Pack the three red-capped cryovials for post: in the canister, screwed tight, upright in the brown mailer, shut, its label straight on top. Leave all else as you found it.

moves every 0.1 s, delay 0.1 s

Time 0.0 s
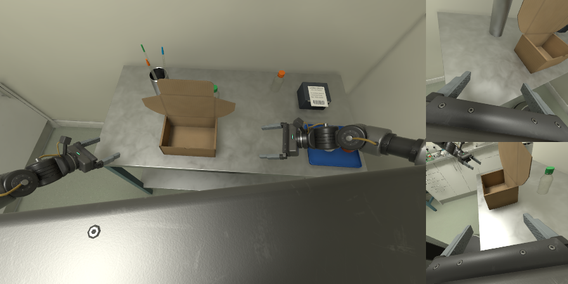C565 R545672330414548515516498599110e637596282 L395681328549558565582495442110e353595238

hold
R501500500500501500500
R503500501499503500494
R507500503498507499500
R512500506496513499491
R519501509494520498500
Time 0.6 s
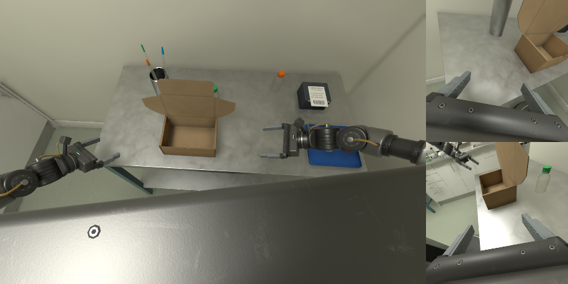C565 R547672331414549518520499598104e638596281 L395681328549558565582495442110e353595238

R525502512493526498491
R531502514492530498500
R533503514491532498491
R534502514490533497500
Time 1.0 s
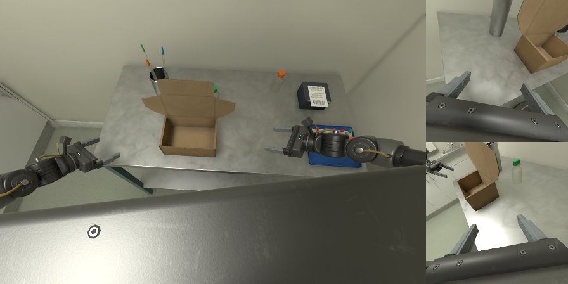C565 R556673335426554540551507586086e642594273 L395681328549558565582495442110e353595238

R535503514490535497490
R536502513491534497500
R536503512491534497491
R537502512490534497500
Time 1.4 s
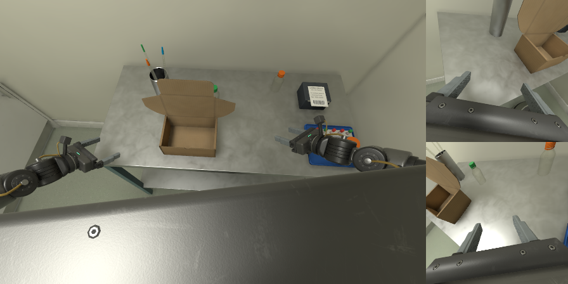C565 R570674341452563561584514552067e644593267 L396681328549558565582495442110e353595238

R536504510490534497491
R536503510490534497500
R535503509490534497490
R536502509490534497500
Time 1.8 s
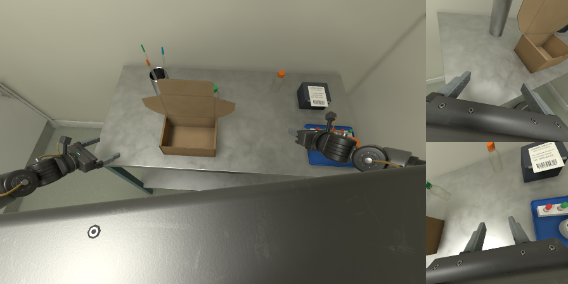C565 R584675345485573566599515506049e644594267 L395681328549558565582495442110e353595238

R536503507490534497492
R535503507490533497500
R533502506490531497495
R529503505491527497500
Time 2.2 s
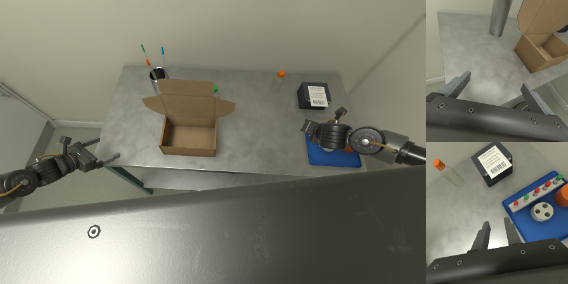C565 R600676349520582553588508454026e639599274 L395681328549558565582495442110e353595238

R524504504493522497500
R519512504495516498500
R515520506496510499500
R511523506
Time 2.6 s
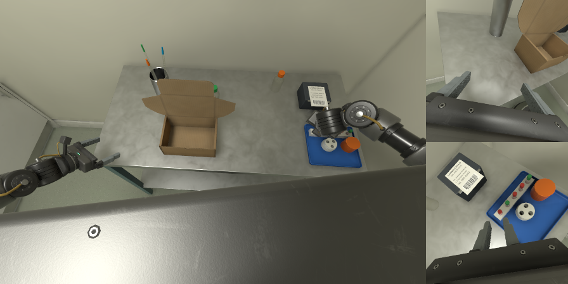C565 R609678351535585540573502432026e632605277 L396681328549558565582495442110e354595238

R507517505
R503510503500500500500
hold
hold
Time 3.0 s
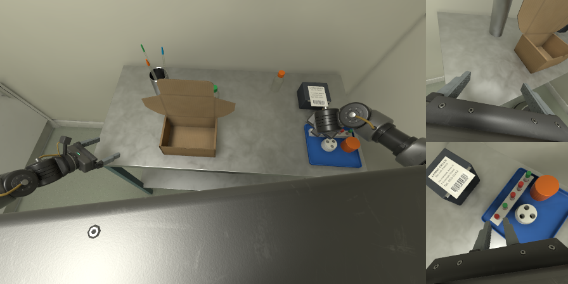C565 R612685353536586536571500429026e630606279 L395681328549558565582495442110e353595238

R500500499
hold
hold
R501501500
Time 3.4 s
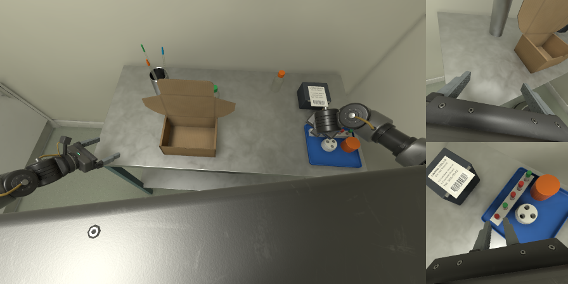C565 R612685353536586536571500429026e631606279 L395681328549558565582495442110e353595238

R503504503
R506509506
R509514509
R510518510
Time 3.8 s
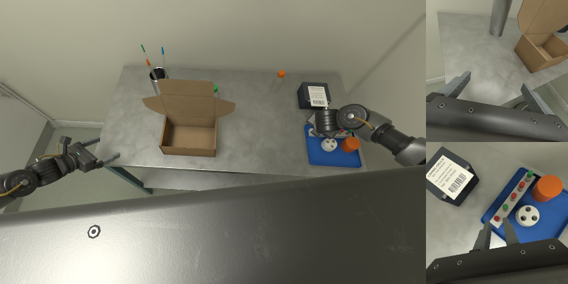C565 R614688354536586536571500429026e631606280 L396681328549558565582495442110e354595238

R507517507
R503512502
R500506500
R500502500
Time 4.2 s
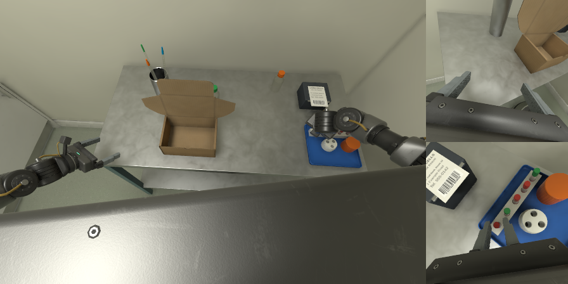C565 R616694357536586536571500429026e629607282 L395681328549558565582495442110e353595238

hold
R500499500500500499483
hold
R500500500
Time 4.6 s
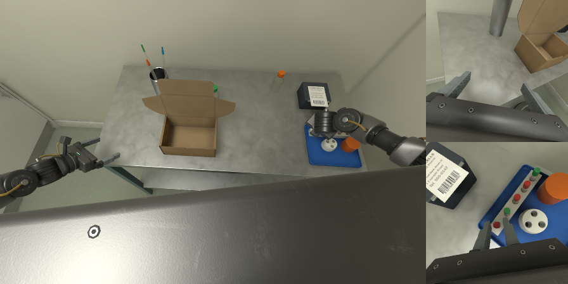C565 R616694357537585536571499429013e629607282 L395681328549558565582495442110e353595238

hold
R500499500
R500496500500500500496
R500490500
R501481500
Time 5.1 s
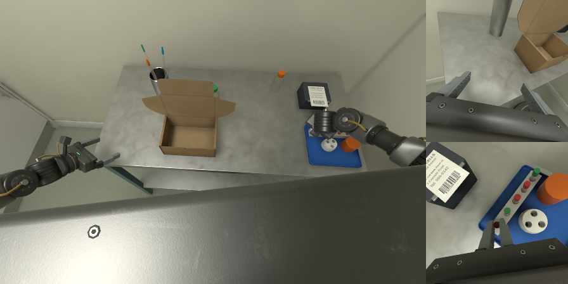C565 R616693357537585536571499429012e629606282 L395681328549558565582495442110e353595238

R502475498
R509479492500498500500
R517488485500494500500
R527495478500491500500
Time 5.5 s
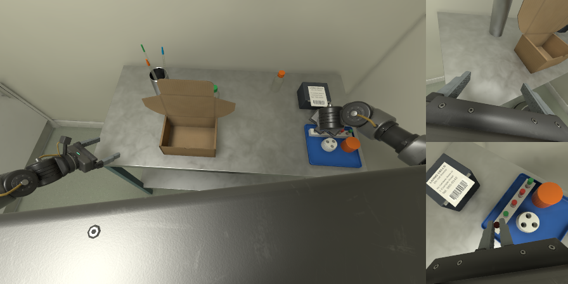C565 R618685356537585537571500430012e633604280 L396681328549558565582495442110e354595238

R533498473500489501500
R531500475500490501500
R523501480500492500500
R512503490
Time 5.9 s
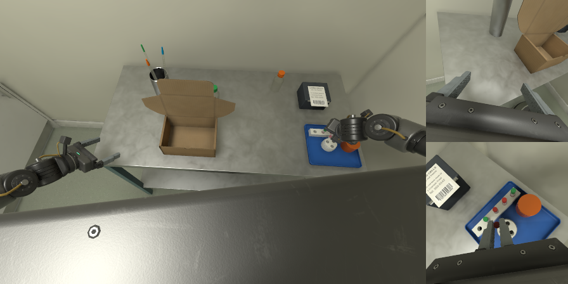C565 R630684346531586542581500441012e645590270 L395681328549558565582495442110e353595239

R504505497
R500504500500500500500
hold
R501500499
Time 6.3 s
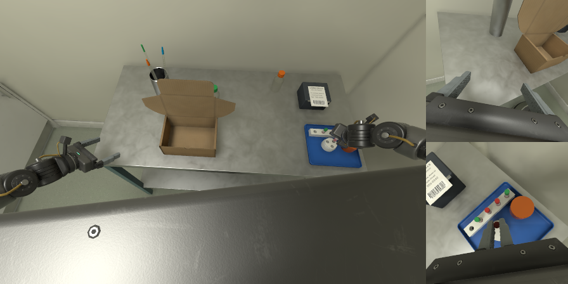C565 R632685344530585542582500443012e646590269 L396681328549558565582495442110e354595238

hold
hold
hold
hold
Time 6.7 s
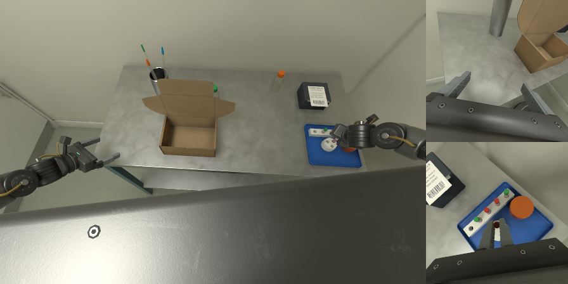C565 R632685343530585543582500443012e646589269 L395681328549558565582495442110e353595238

R500502500
R500505500
R500506500
R499506501
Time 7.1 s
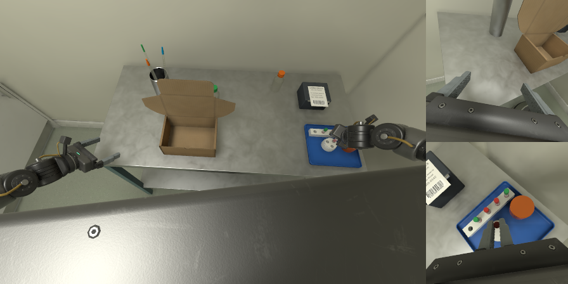C565 R632687344530585542582500443012e645591269 L395681328549558565582495442110e353595238

R499506501
R499506500
R500506500
R500506499
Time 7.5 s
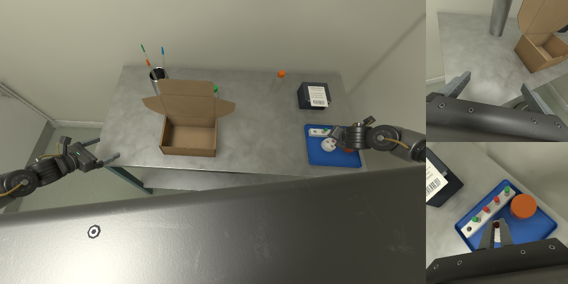C565 R632689344530585542582500443012e644592269 L395681328549558565582495442110e353595238

R500506500
R500506500
R500506500
hold
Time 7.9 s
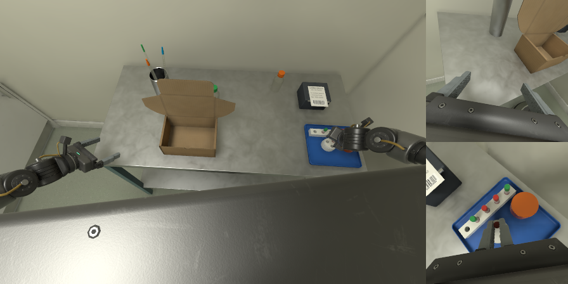C565 R632692344530585543582500443012e643594270 L395681328549558565582495442110e353595238

hold
hold
R500500500500500500510
R500500500500500500508
hold
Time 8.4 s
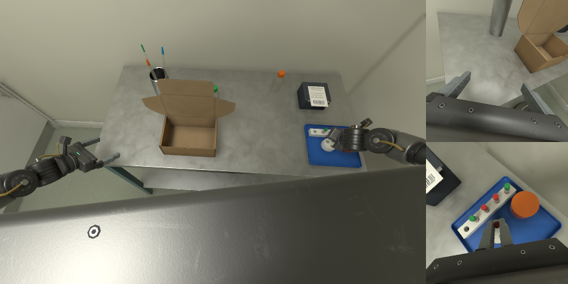C565 R632692344530585543582500443015e643594270 L395681328549558565582495442110e353595238

hold
hold
R501495500
R501491501500501500500
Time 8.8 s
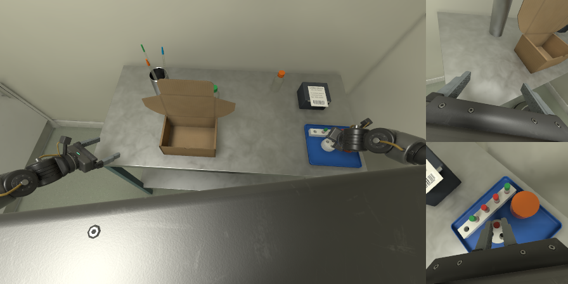C565 R632692344530585543582500443020e643594270 L395681328549558565582495442110e353595238

R503488504500504500500
R506488507500508500503
R511491513500513500500
R513497516500517500504
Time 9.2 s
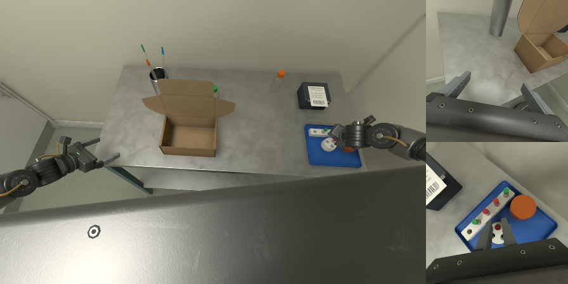C565 R634687346533585540578500437021e643593272 L395681328549558565582495442110e353595238

R513500517500519500500
R513500515500518500500
R509499510500513499500
R505499506500508499500
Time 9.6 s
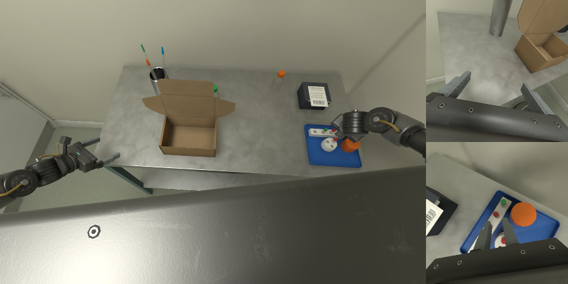C565 R639687352541585531560500420024e637599277 L395681328549558565582495442110e353595238

R502500503
R501500501500501500500
hold
R500500500
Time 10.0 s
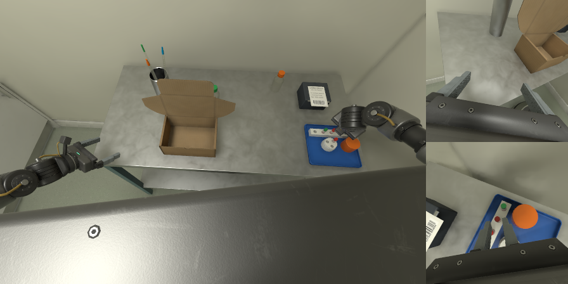C565 R640687353544585529556500417024e636600278 L395681328549558565582495442110e353595238

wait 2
R503503501
R506507503
R507511505
R507513505
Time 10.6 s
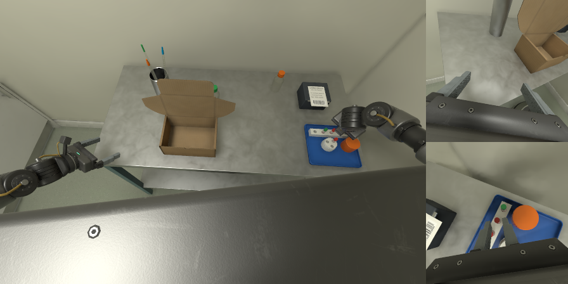C565 R642689354543585529556500417024e635600279 L396681328549558565582495442110e353595238

R505513503
R502510501
hold
hold
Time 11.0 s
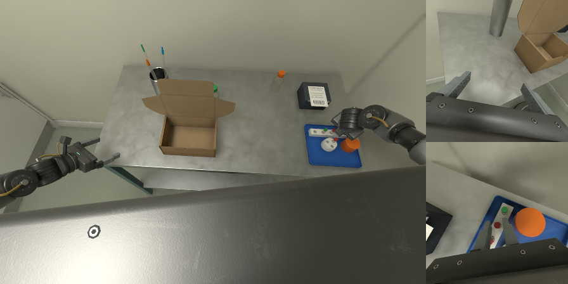C565 R643694355544585529556500417024e634602280 L395681328549558565582495442110e353595238

R500500500
R500500500500500500485
R500500500
hold
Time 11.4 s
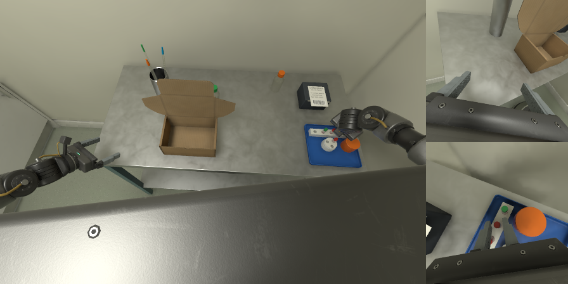C565 R643694355543585529556500417023e634602280 L395681328549558565582495442110e353595238

hold
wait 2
R500498500500500500496
R500494500
R500486500
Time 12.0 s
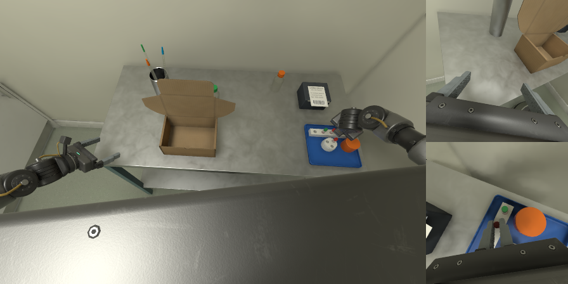C565 R643693355544585529556500417012e634602280 L395681328549558565582495442110e353595238

R500477499
R498471498
R494469495500499500500
R485475489500498500500
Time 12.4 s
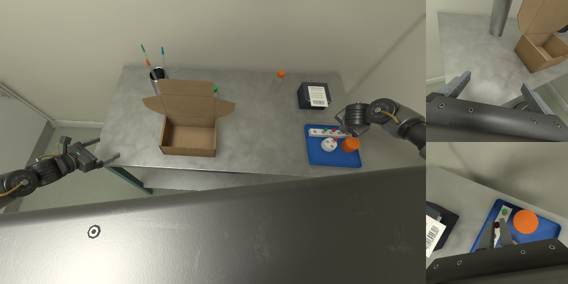C565 R642682354543585530557500417012e638597278 L395681328549558565582495442110e353595238

R474484482500496500500
R467493477500495500500
R467499477500495500500
R474507481499496500500
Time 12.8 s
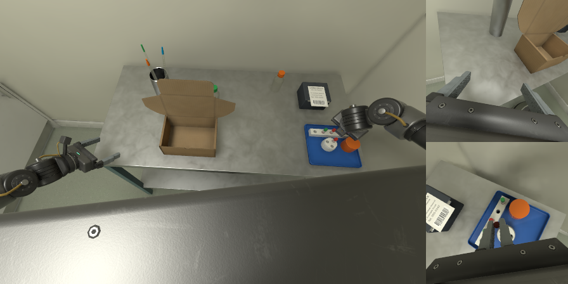C565 R632678347542585532561500421012e640596275 L396681328549558565582495442110e353595238

R484516488
R492519495500499500500
R498517499
R500510500
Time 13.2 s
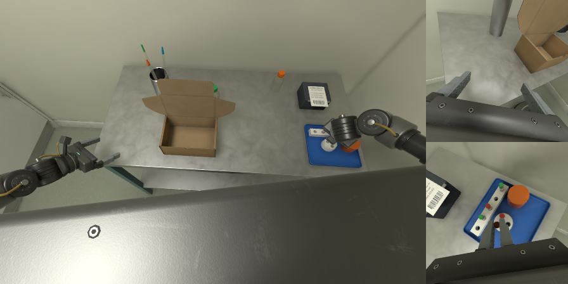C565 R626684343541585533563500422012e639599273 L396681328549558565582495442110e353595238

hold
hold
hold
hold
hold
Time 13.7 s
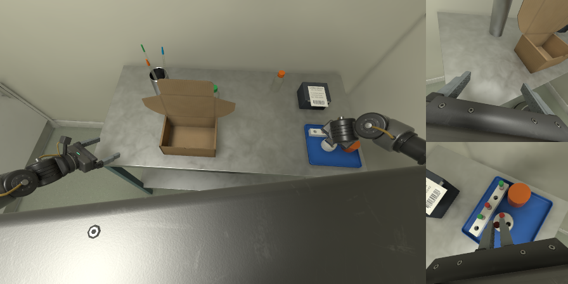C565 R626685343541585533563500423012e639599273 L396681328549558565582495442110e353595238

R500501500
R500503500
R499505500
R499506500
R499507500
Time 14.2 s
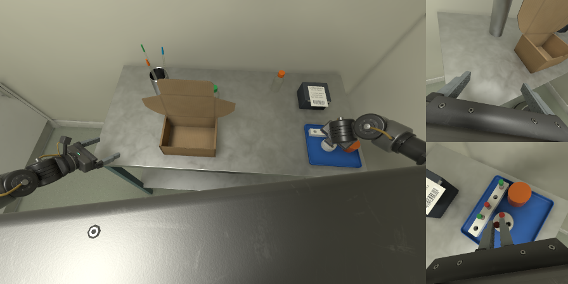C565 R626687343541585533563500422012e638600273 L396681328549558565582495442110e354595238

R500508500
R501507500
R501506500
R500505500
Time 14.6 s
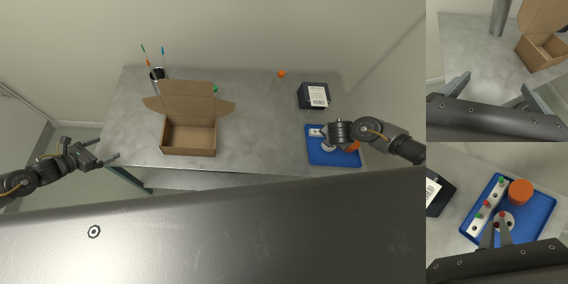C565 R626690343541585533563500423012e637601273 L395681328549558565582495442110e353595238

R500505500
R500506500
R500505500
hold
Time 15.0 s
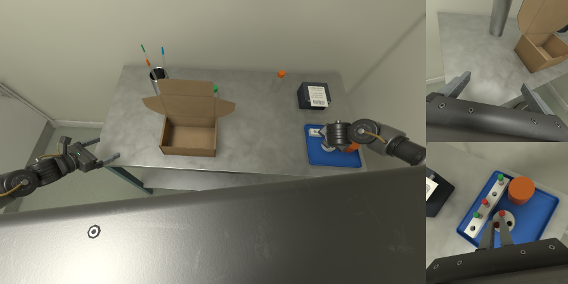C565 R626692343541585533563500423012e637602273 L396681328549558565582495442110e354595238

hold
hold
R500500500500500500510
R500500500500500500508
hold
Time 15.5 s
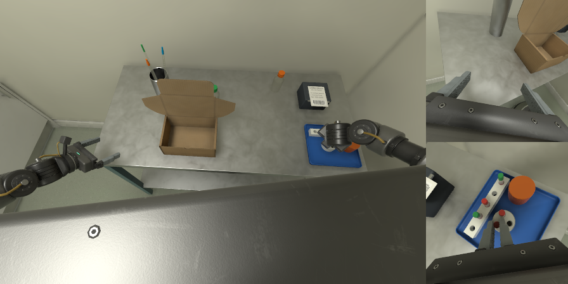C565 R626692343541585533563500423013e637602273 L396681328549558565582495442110e353595238

hold
R500498500
R500493500
R501488501500498500500
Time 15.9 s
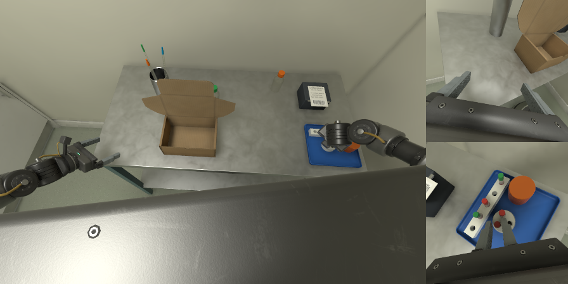C565 R626691343541585533563500423020e637601273 L395681328549558565582495442110e353595238

R502483502500496500500
R504485505500492500500
R506491508500487501500
R508497511500483501503
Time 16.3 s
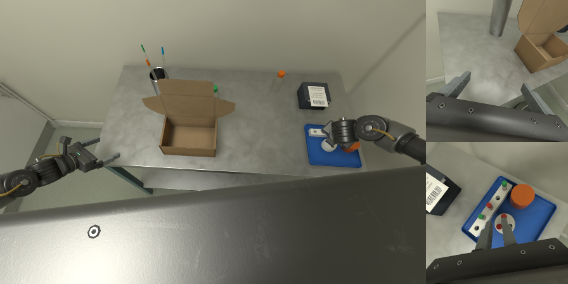C565 R627686345537585537571500430020e641596273 L396681328549558565582495442110e354595238

R509499512499482501500
R508500512500481500503
R508499512500481500500
R507500510500482500500
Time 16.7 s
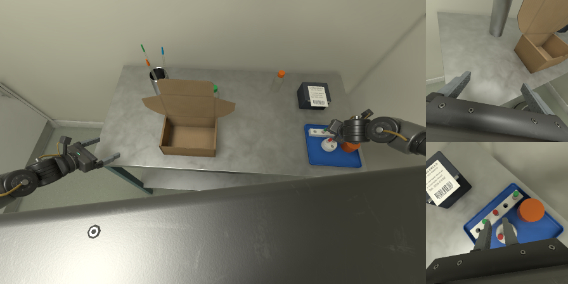C565 R630686350526586545587500450024e644590272 L395681328549558565582495442110e353595238

R507500509500485500500
R504502506500490501500
R502504504500495501500
R500504501500498500500
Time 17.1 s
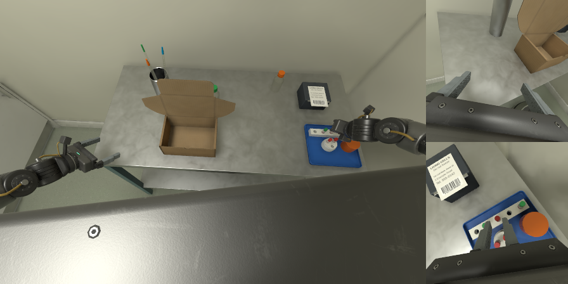C565 R632686353518586548593501464024e645589273 L395681328549558565582495442110e353595238

R500503500
hold
hold
hold
hold
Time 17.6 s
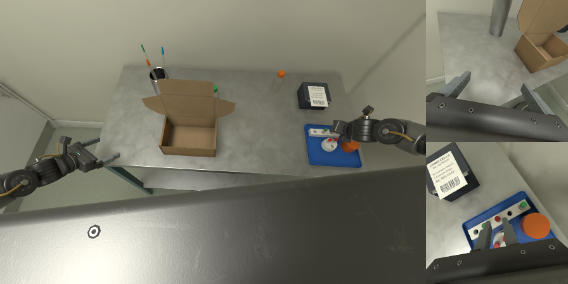C565 R632687353518586548594500465024e645589273 L395681328549558565582495442110e353595238

R501503503
R503507506
R503511508
R503514508
R503513505
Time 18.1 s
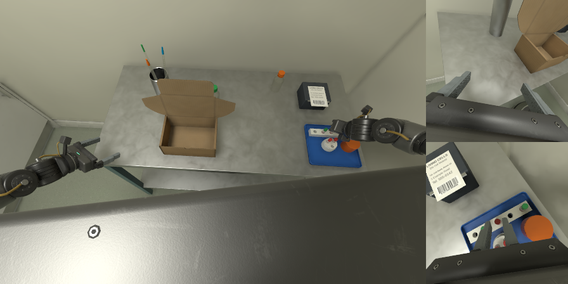C565 R633690355518586548594500465024e643592274 L396681328549558565582495442110e353595238

R501510502
hold
hold
hold
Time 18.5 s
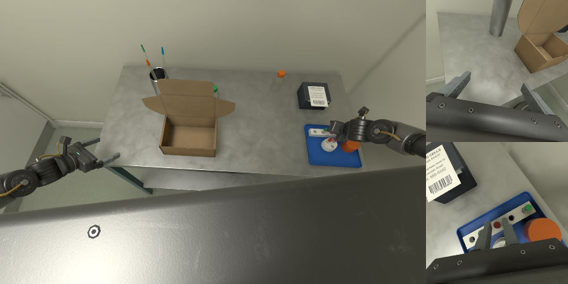C565 R634694356518586548594500465024e641595275 L395681328549558565582495442110e353595238

R500500500500500500485
hold
hold
hold
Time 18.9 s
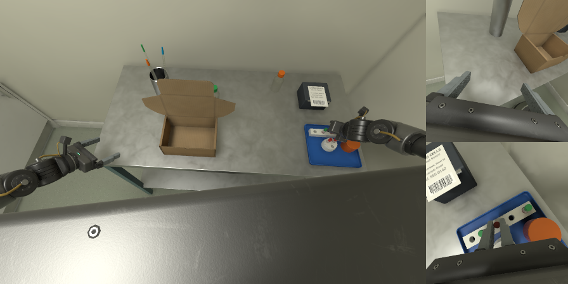C565 R634694356518586548594500465012e641595275 L395681328549558565582495442110e353595238

R500498500
R500494500500500500496
R500485500
R500475499
R500468497500499500500
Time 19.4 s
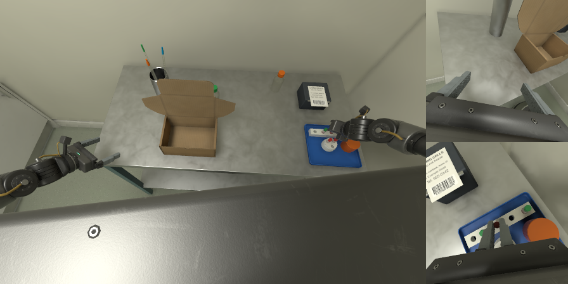C565 R633691356518586548594500465012e642593275 L395681328549558565582495442110e353595238

R498469491500496500500
R495475483500491500500
R492486473500486501500
R491494467500484501500
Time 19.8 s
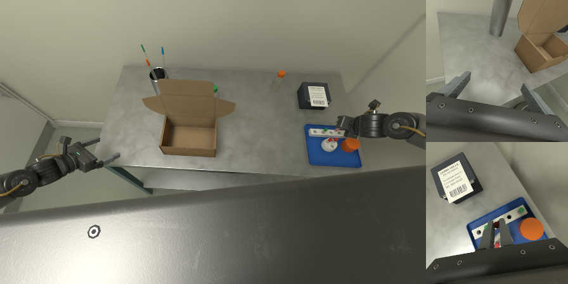C565 R632679351514586550596500473012e650580270 L396681328549558565582495442110e354595238

R491499466500483500500
R493506472500486500500
R495516482500491500500
R498519492500496500500
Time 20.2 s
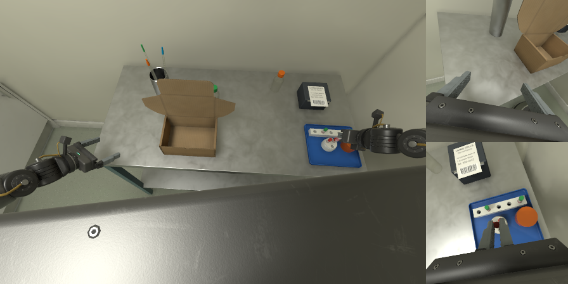C565 R629679340504586551600500491012e653575266 L395681328549558565582495442110e353595239

R499517498
R500510500
R500505500
hold
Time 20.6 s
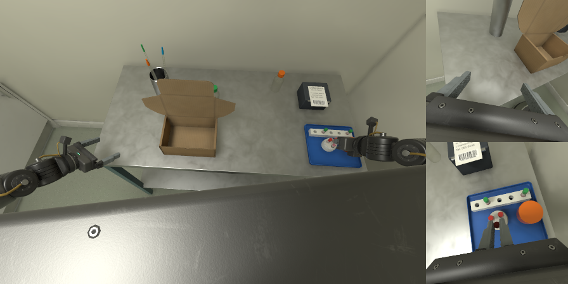C565 R629685338502586552600500495012e651579265 L395681328549558565582495442110e353595238

hold
hold
hold
R500501500
R500503500
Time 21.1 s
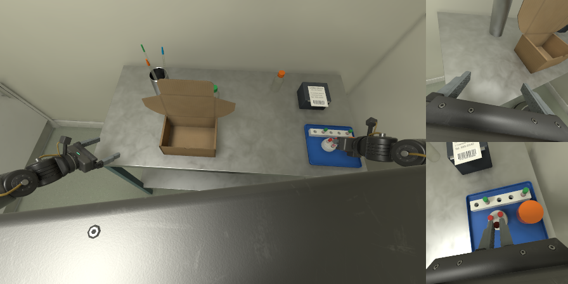C565 R629685338503586552600500495012e651579265 L395681328549558565582495442110e353595238

R500505500
R500506500
R500506500
R500508499
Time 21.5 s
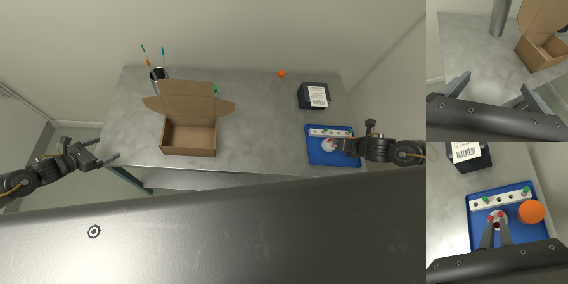C565 R629687338503586552600500495012e651580265 L396681328549558565582495442110e354595238

R500507500
R500506500
R500506500
R500506500
